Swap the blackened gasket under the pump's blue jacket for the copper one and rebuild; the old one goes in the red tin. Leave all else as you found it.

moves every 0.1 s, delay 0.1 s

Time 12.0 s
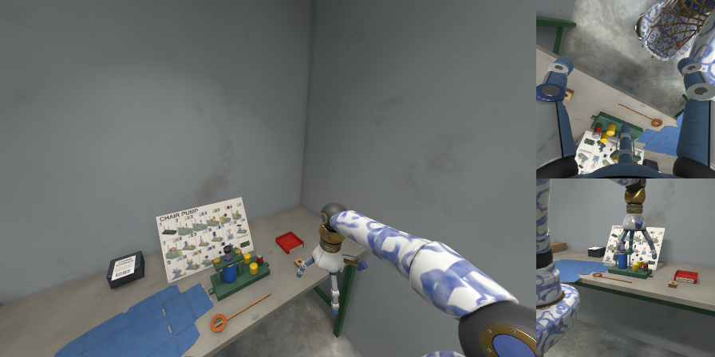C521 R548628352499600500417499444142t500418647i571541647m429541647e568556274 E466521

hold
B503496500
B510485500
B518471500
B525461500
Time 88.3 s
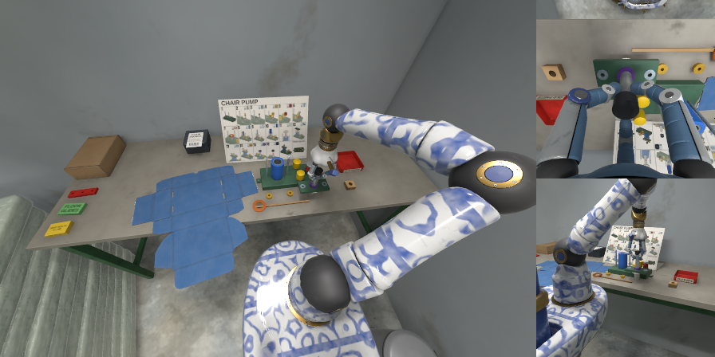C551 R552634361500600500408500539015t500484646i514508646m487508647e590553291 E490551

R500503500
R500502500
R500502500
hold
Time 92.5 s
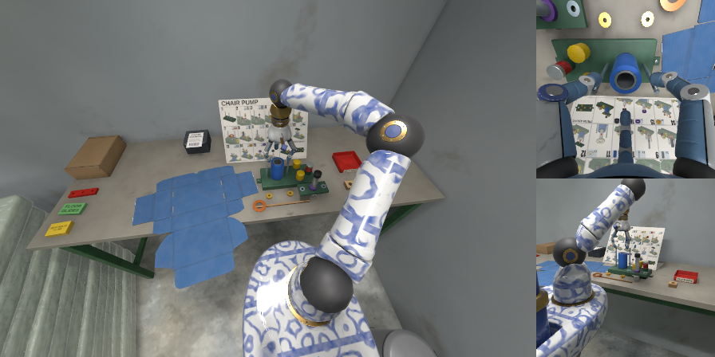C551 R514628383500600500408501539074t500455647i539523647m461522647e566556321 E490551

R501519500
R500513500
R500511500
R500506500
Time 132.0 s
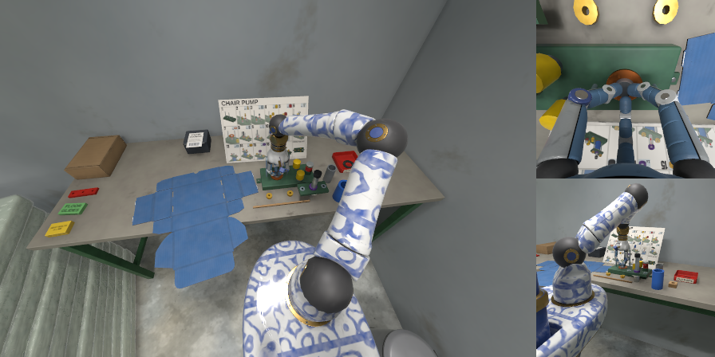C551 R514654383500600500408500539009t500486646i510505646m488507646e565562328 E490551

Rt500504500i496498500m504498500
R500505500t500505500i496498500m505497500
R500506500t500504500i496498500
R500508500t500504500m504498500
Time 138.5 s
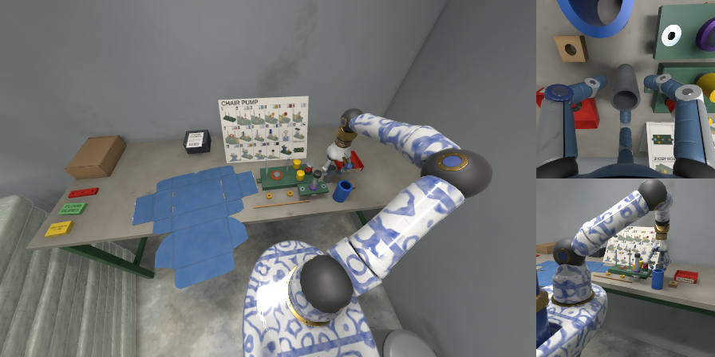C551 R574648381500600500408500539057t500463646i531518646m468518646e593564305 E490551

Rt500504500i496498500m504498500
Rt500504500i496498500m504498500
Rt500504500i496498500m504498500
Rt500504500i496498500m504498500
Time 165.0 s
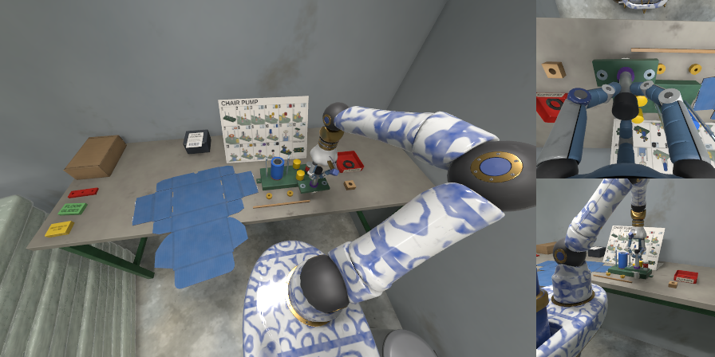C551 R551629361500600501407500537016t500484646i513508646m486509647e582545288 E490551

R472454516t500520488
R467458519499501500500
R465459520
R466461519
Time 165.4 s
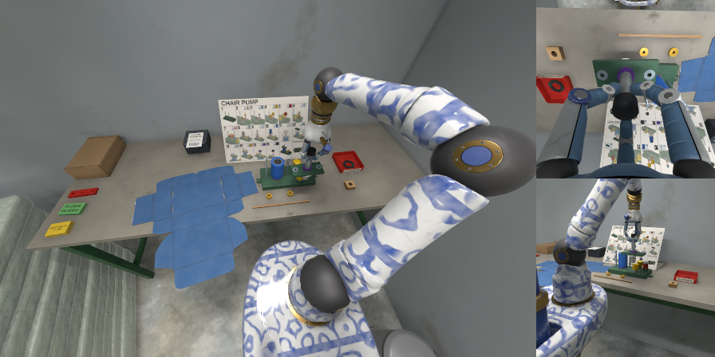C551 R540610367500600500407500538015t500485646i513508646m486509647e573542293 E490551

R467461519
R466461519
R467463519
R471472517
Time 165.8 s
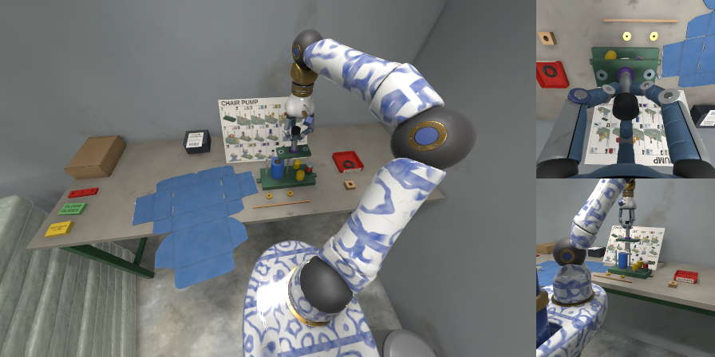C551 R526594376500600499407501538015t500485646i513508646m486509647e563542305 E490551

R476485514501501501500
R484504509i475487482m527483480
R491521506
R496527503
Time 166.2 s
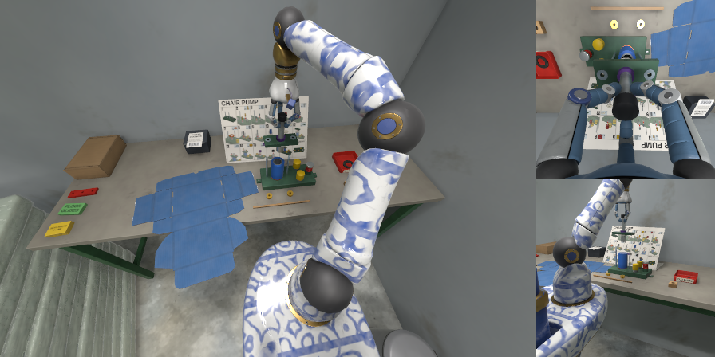C551 R515589382500600500408500539015t500485646i513508646m486509647e555545314 E490551

R500525500
R501518499
R501512499
R500504499
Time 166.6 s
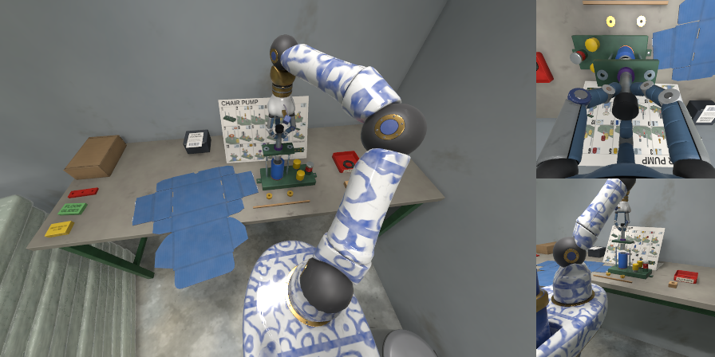C551 R514601383500600500408500539015t500485646i513508646m486509647e558547315 E490551

hold
hold
hold
hold
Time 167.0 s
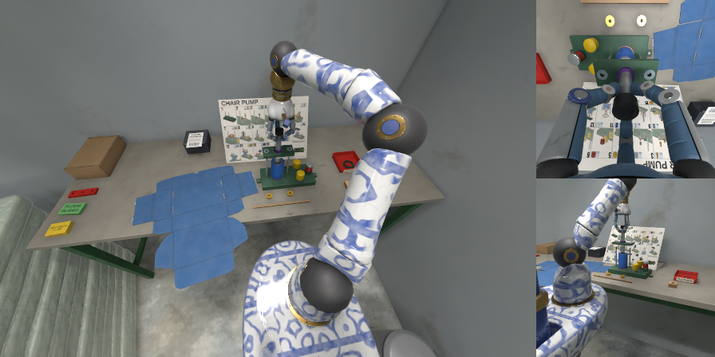C551 R514603383500600500408500539015t500485646i513508646m486509647e559547315 E490551

R501497499
R501498499500501500500
R501500499
R501501499
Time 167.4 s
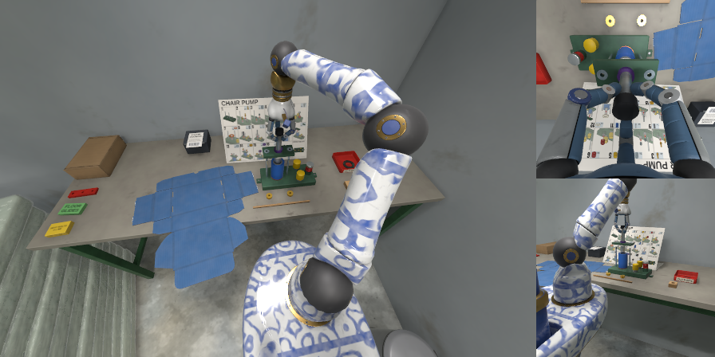C551 R514603383500600500408500539015t500485646i513508646m486509647e559548315 E490551

R501501499
R500501499
R500501499i475488483
R500501499
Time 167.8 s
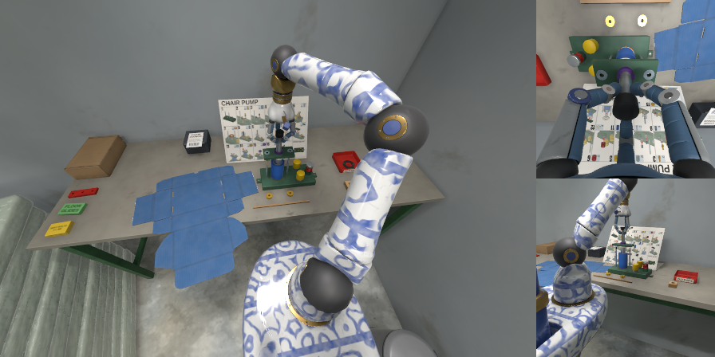C551 R514606383500600500408500539015t500485646i513508646m486509647e560548315 E490551

R500501499
R500501499
R501501500
R501501500
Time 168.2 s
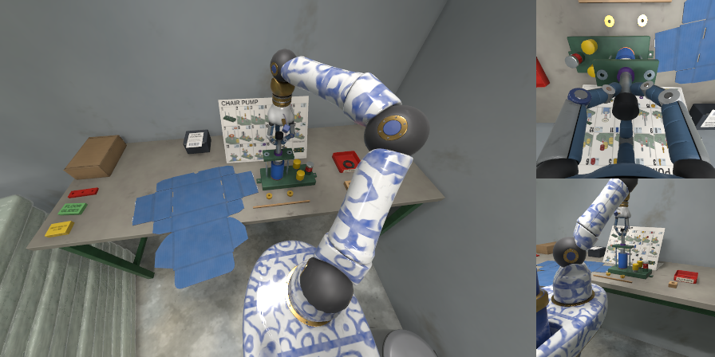C551 R514608383500600500408500539015t500485646i513508646m486509647e560548316 E490551

R500501499
R500501499
R500501499
R500501499
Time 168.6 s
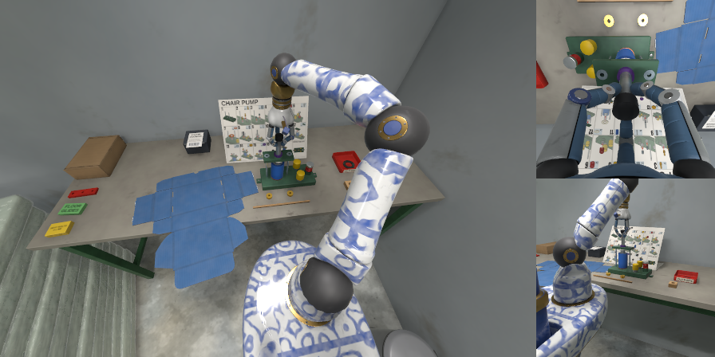C551 R514610383500600500408500539015t500485646i513508646m486509647e561549316 E490551

R500501499
R501501500
hold
R500497499
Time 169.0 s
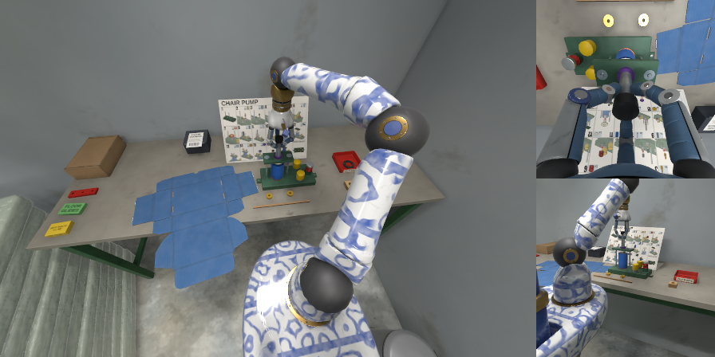C551 R514612383500600500408500539015t500485646i513508646m486509647e561549316 E490551

hold
hold
hold
hold
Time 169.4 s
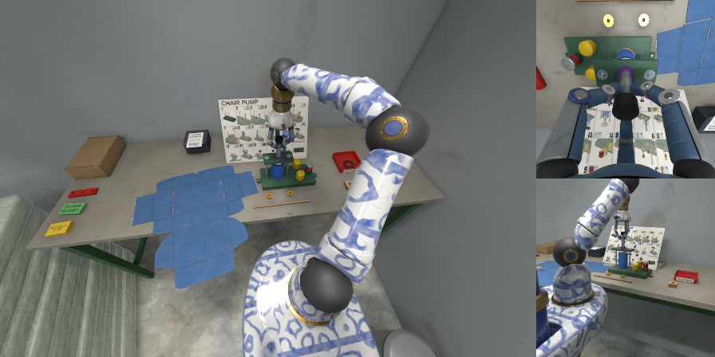C551 R514612383500600500408500539015t500485646i513508646m486509647e561549316 E490551

hold
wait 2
R500502499
R500508499
R501512499
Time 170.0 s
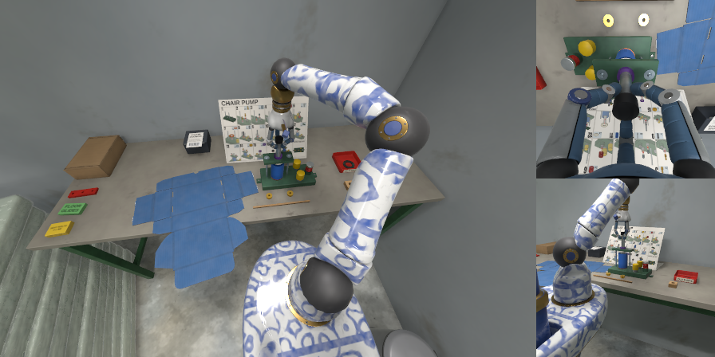C551 R514613383500600500408500539015t500485646i513508646m486509647e561549316 E490551

R501512499
R500513499
R500515500
R500514500
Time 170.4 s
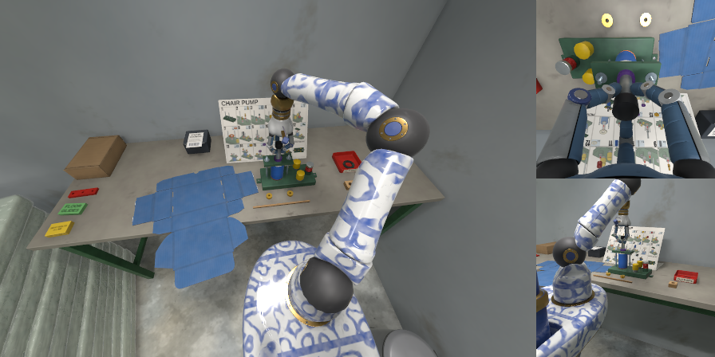C551 R514620383500600500408500539015t500485646i513508646m486509647e563551317 E490551

R500511500
R500508499
R500505499
R500502500
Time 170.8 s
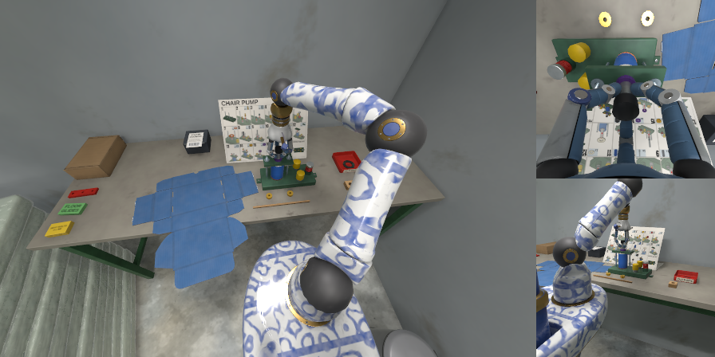C551 R514625383500600500408500539015t500485646i513508646m486509647e563552319 E490551

hold
Rt500519489i475488483m528484480
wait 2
R500500500t500515492i480491488m522487486
Rt500505498i493497497m508495496
Rt500499500i501500500m499500500
Rt500499500i501501500m499501500
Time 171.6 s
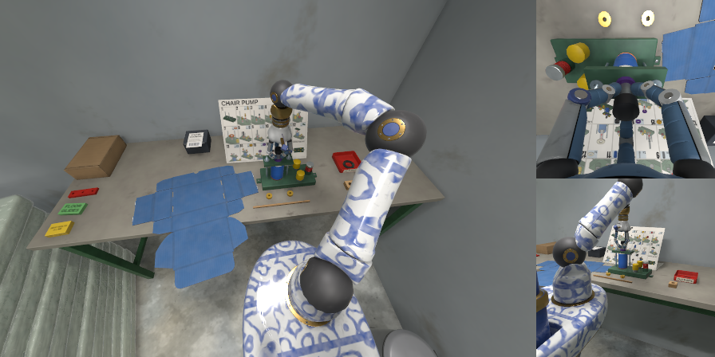C551 R514626383500600500408500539018t500484646i514509646m485510647e564552319 E490551

Rt500498500i501501500m499501500
Ri501501500m499501500
Rt500495500i504503500m495502500
Rt500488500i511506500m491504500
Rt500488500i511506500m490504500
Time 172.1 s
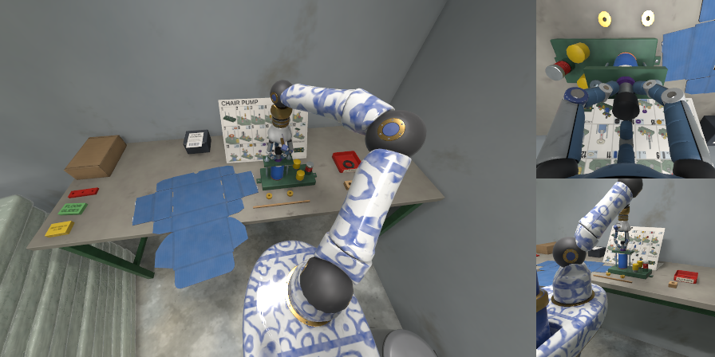C551 R514626383500600500408500539025t500480647i517511647m482512647e564552319 E490551

Rt500492500i508504500
Ri503501500
hold
hold
hold
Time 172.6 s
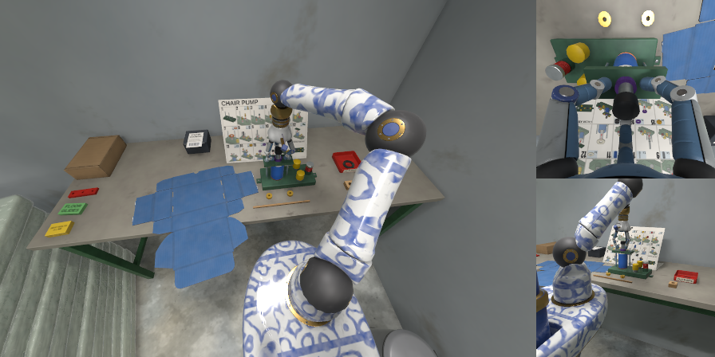C551 R514626383500600500408500539045t500470647i526515647m473515647e564552319 E490551

hold
hold
R500500500
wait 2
R500490500t500502499i497498499m504497498
R500479500t500509497i488493496m513492495
R500466500t500503499i496498499m505497498
R501459499500501500500t500510497i488493495m512493495
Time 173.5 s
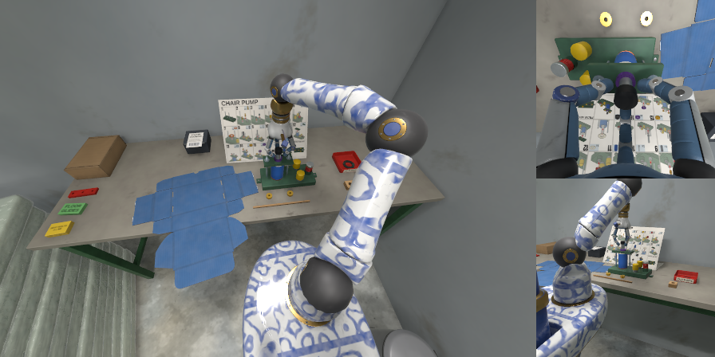C551 R514620383500600500408500539032t500474645i521512645m480511645e563551318 E490551

R501465498500506500500t500497502i505503502m494504503
R501476497500510500500m494504503
R501486498500510499500i508504503
R502493497500508500500
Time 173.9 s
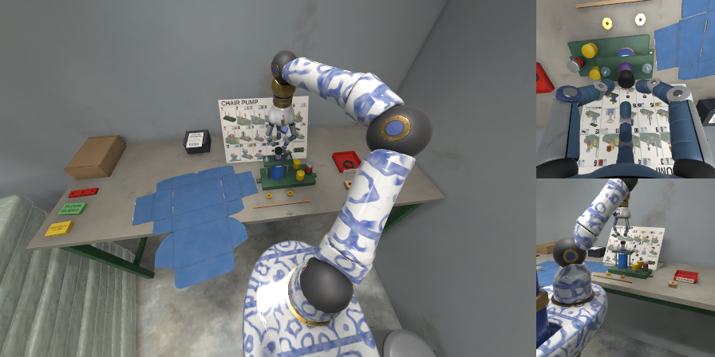C551 R515607382500600501412499548036t500473646i522513646m478513646e561548315 E490551

R503498496499506500500
R504500495499506500500
R503502496500508500500
R503504495500510500500e498493491
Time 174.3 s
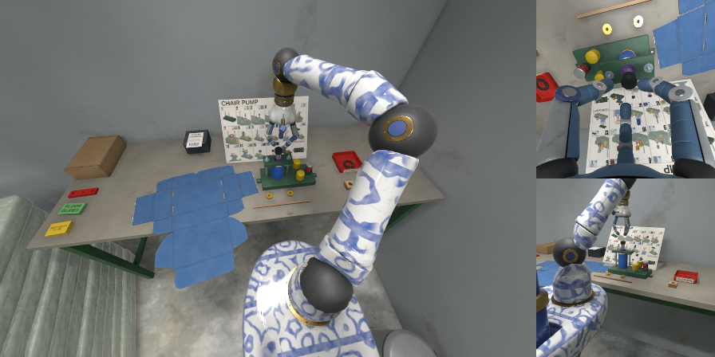C551 R516606381500600500418500557039t500472647i524514646m476514647e560546313 E490551

R505509492500513500500
R507514489500516500500
R510520486500519500500
R511525484500519500500
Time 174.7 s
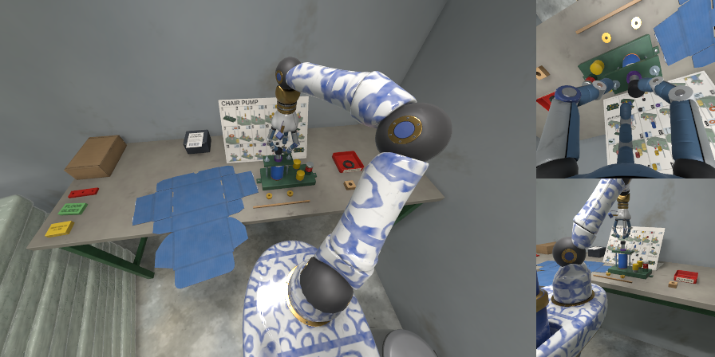C551 R518611377500600500432500573039t500472647i524514646m476514647e560543308 E490551

R512526483500519500500
R512526484500519500500
R510525485500519501500
R509524487500519501500
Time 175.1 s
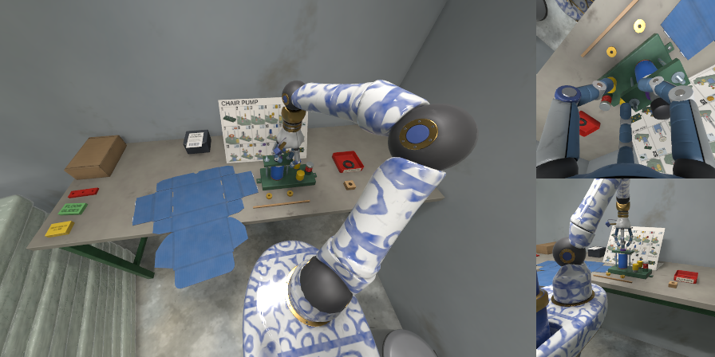C551 R523623370500600500455500590039t500472647i524514646m476514647e561539301 E490551

R508522489500519500500
R506522490499518500500
R507527490500514500500
R508534490500509500500
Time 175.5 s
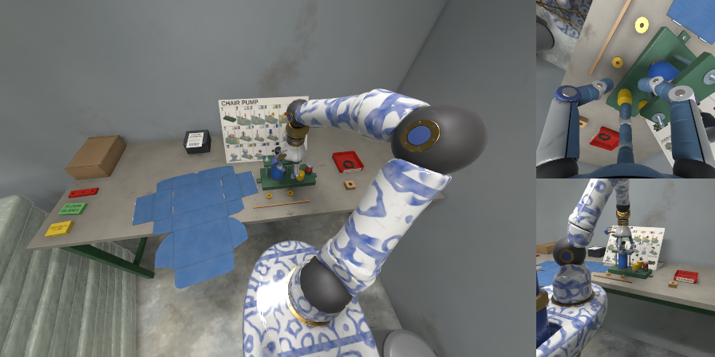C551 R526633365500600500482500598039t500472647i524514646m476514647e560538298 E490551

R507543490500505500500e503506511
R505548492
R503541495
R502529498
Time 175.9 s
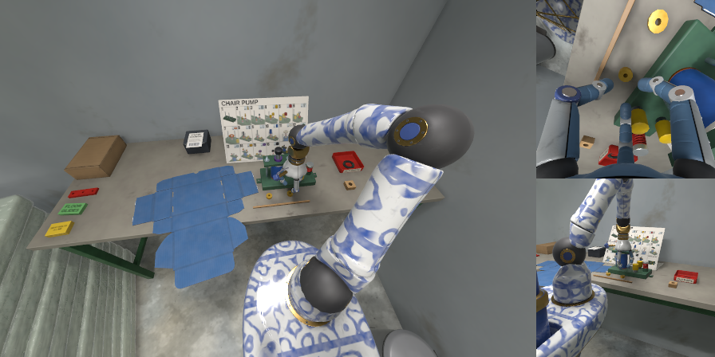C551 R529652361500600500488500599039t500472647i524514646m476514647e562541303 E490551

R500515499
hold
hold
hold
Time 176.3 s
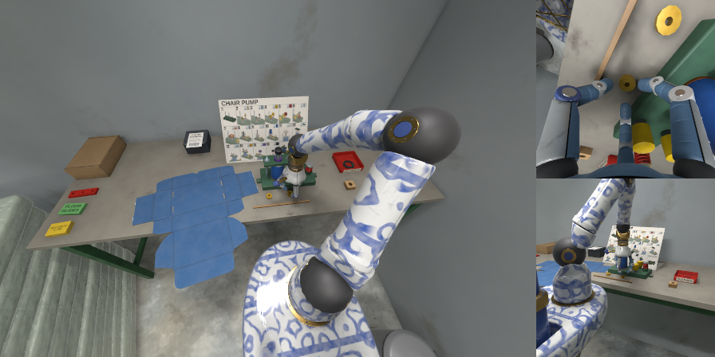C551 R529657361500600500488500599039t500472647i524514646m476514647e563543307 E490551

R499503501
R497506501
R498511501
R499514500
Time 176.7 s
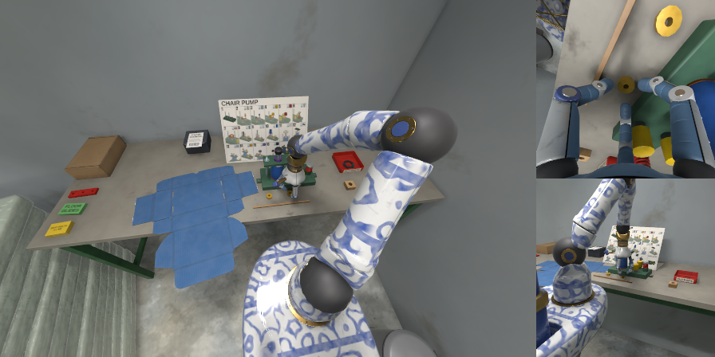C551 R529659361500600500488500599039t500472647i524514646m476514647e563544308 E490551

R500512500
R500509500
hold
hold
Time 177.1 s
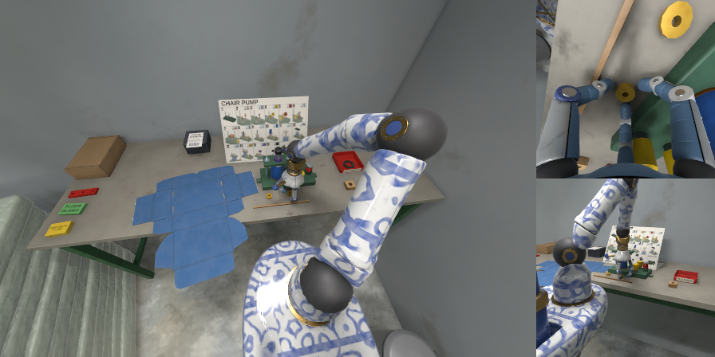C551 R528664361500600500488500599039t500472647i524514646m476514647e563546312 E490551

hold
Rt500505500i496498500m505497500
hold
Rt500505500i496498500
Rt500505500i496498500m505497500
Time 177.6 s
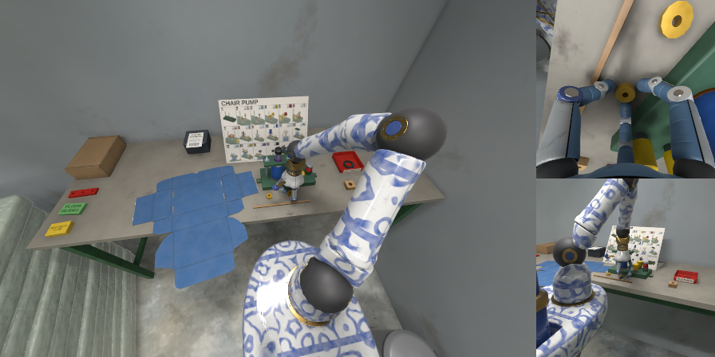C551 R528664361500600500488500599033t500476647i522512646m479512647e563546312 E490551

Rt500505500i496498500m505497500
Rt500505500i496498500m505497500
Rt500501500i496498500m501499500
Rt500504498i496498498m505497497
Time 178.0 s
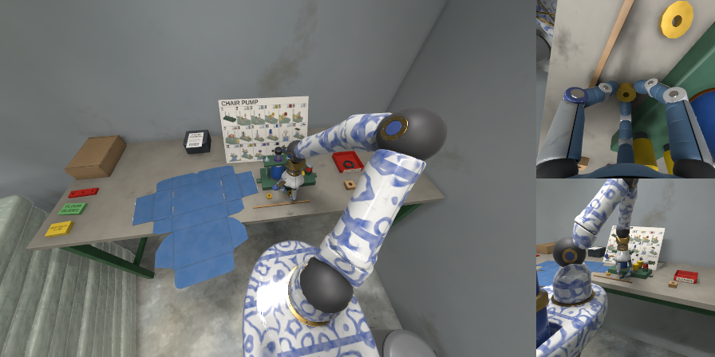C551 R528664361500600500488500599024t500481647i519511647m483510647e563546312 E490551

Rt500509495i489494494m512492493
Rt500514493i484491491m518490490
Rt500511495i487493493m514492492
Rt500510496m513493493
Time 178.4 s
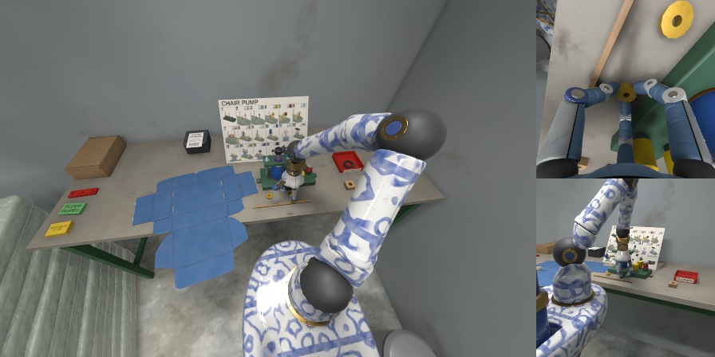C551 R529664361500600500488500599021t500482646i517510646m485509646e563546312 E490551

hold
hold
R500497500
R500494500
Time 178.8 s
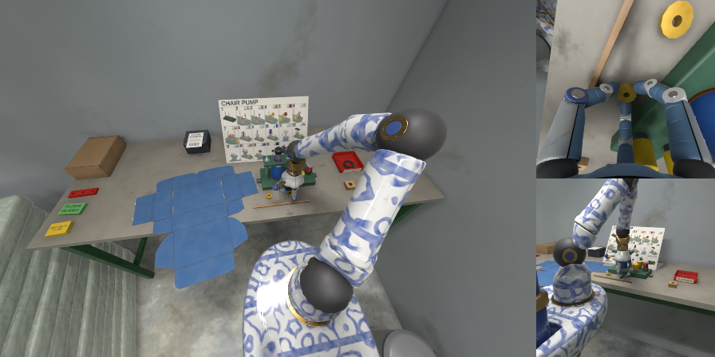C551 R528664361500600500488500599021t500482646i517510646m485509646e563546312 E490551

R500488500
R500481500
R500471499
R500463500e494485477
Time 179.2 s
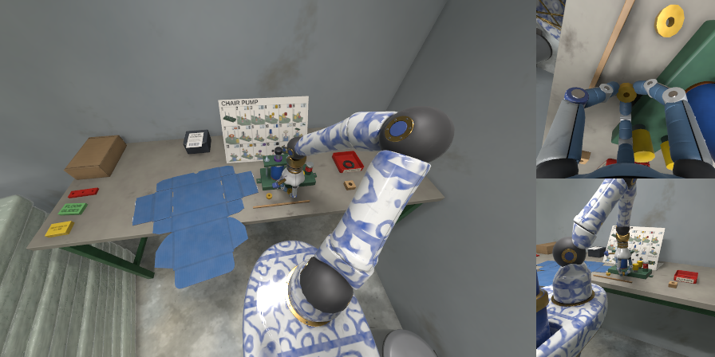C551 R529659361500600500488500599021t500482646i517510646m485509646e563544308 E490551

R500458500t500511495i485491492m515492492e492484475
R500456500t500513494i484490491m517491491e492485476
R500454502499504500500t500514493i482489490m518490490e490487478
R499452506499509500500
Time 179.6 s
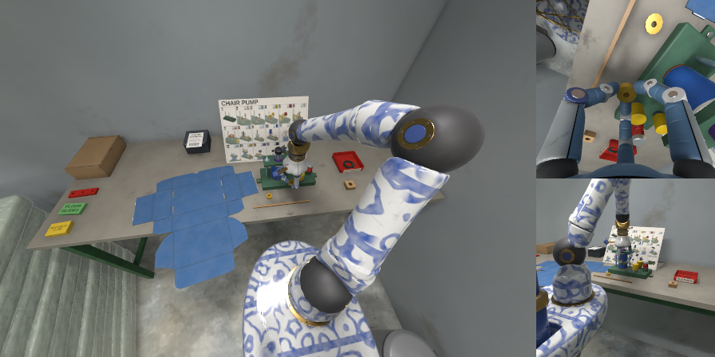C551 R529642361500600501488499599021t500482646i518510646m485509646e560538298 E490551

R497453514500512500500
R497455523500512500500
R496463533500512501500
R496471538500512501500
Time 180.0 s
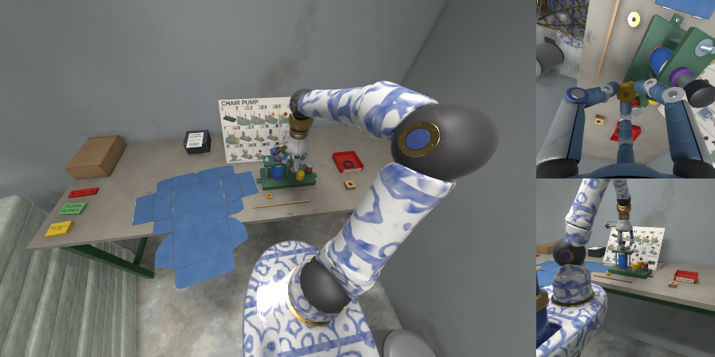C551 R528621367500600500503500600020t500482646i518509646m485509646e556535294 E490551

R496481536500512500500
R497491529500510499500m518493490
R498505520500508500500i481489489m518496491
R499517513500507500500
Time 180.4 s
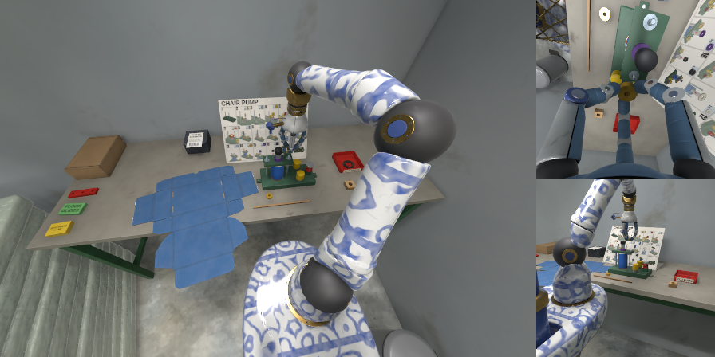C551 R526613381500600500519500598020t500483645i518510646m485505646e557541306 E490551

R499521507
R499519502501501500500e499502503
R500511500
Ri480488488m518496491
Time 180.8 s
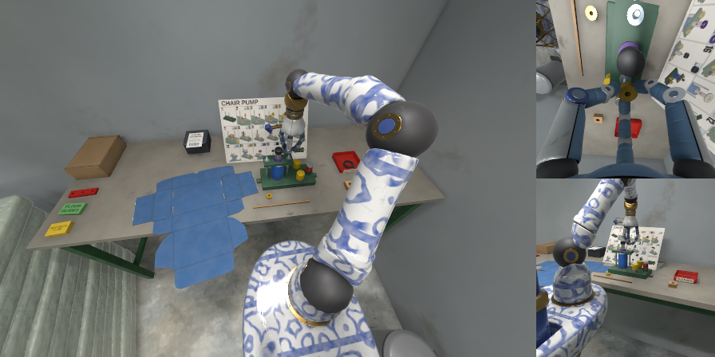C551 R526621385500600500525500597020t500484645i519511647m486506646e557544311 E490551

Rt500510496i483489491m516498493
Rt500507497i485491492m513500495
hold
R501500499i482491491
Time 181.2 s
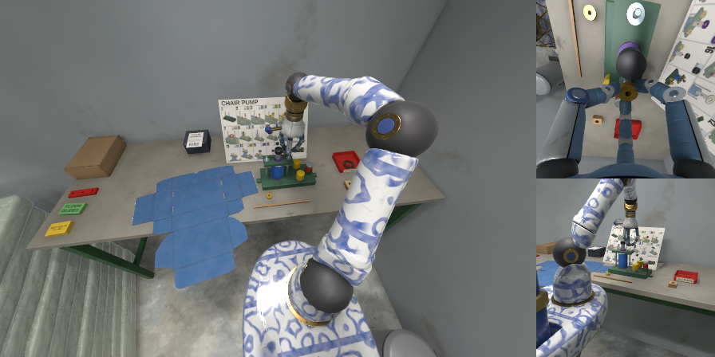C551 R526621385500600500525500597020t500484645i520510647m487508646e557543311 E490551

R502501498
R502501498500501500500
R502501498t501507497i481491490
R501503499
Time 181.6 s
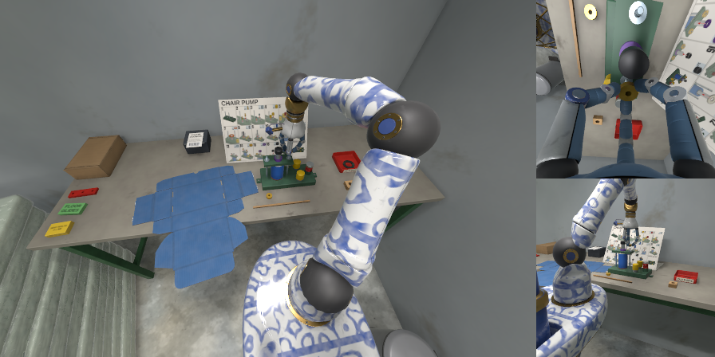C551 R526622384500600500526500597020t500484645i520510647m487508646e557543310 E490551

R500504500
R500505500
R500505500
R500504500
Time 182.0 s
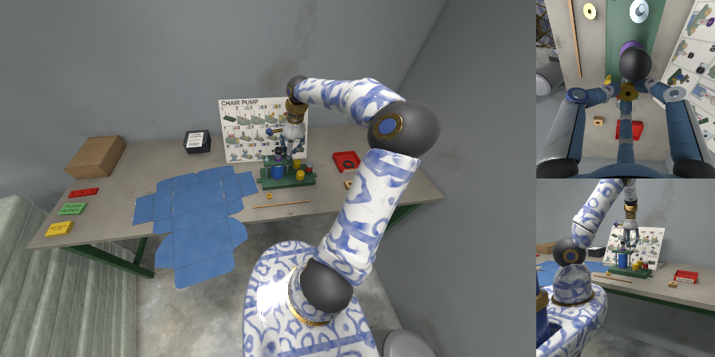C551 R526624384500600500526500597020t500484645i520510647m487509646e558543310 E490551

R500505500t501506497i481491490m511499495
R500505500
R500505500
R500504500
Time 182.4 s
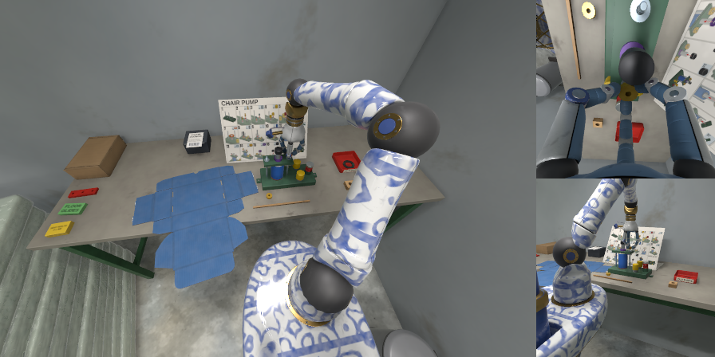C551 R527626384500600500526500597020t500484645i520510646m486509646e558544311 E490551

R500504500500501500500
R500503500500507500500t501505498i480491490
R500501500500513500500t501505498i482492491
R501501500500516500500t501507497i481492490m514498494e503501501
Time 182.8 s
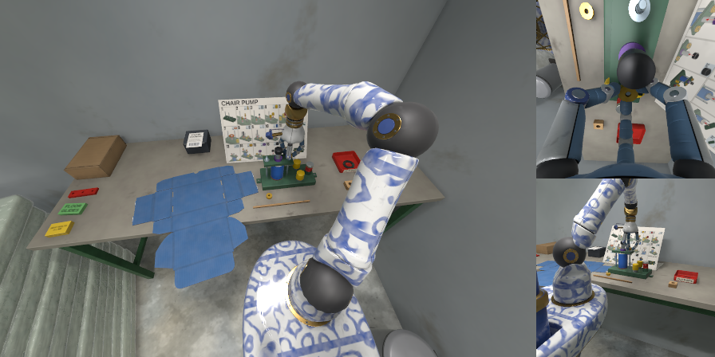C551 R526627384500600500530500595020t500484645i519510646m486509646e558544311 E490551

R501501500500515500500t501509496i478490488m515497493
R500500500500500500500t501510495i476489487m517496492
Rt501510495i477490487
Rt501510495
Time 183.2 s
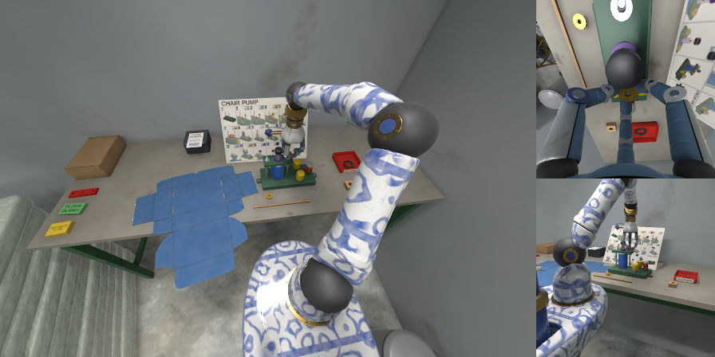C551 R526627384500600500543500590020t500484645i519510646m486508646e559545312 E490551

Rt501510496i477489487
Rt501509496
Rt501509496m517497492
Rt501509496i478489488m515496493
R501500501500497500500t501504498i489495495m508499497
R502500502500492500500t500499500i500500501m501500500
